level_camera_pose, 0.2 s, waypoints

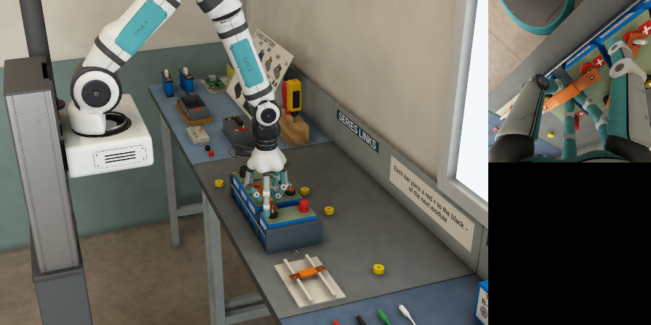R 36 888 1592, 0 100 0, 97 -1 26, 19, tips 0 -21 146, 89 -29 145, 9 12 146, -10 13 145, -89 -29 145. Base. Camera 1858, -1 44 90, 100 3 0
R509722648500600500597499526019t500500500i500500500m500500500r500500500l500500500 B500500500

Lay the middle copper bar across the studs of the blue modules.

R509723648500600500597499526004t500513493m500489496r500489495
